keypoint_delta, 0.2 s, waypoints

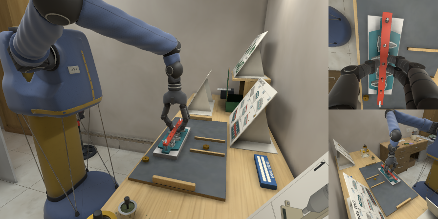R 48 348 804, 2 100 -3, 95 -3 -30, 15, tips 0 -19 176, 15 18 178, -15 18 178. Base. Camera 428, 0 31 95, 100 2 0

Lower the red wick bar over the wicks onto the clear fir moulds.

R500500500505499499496499501t500500500i500501500m500501500 B500500500
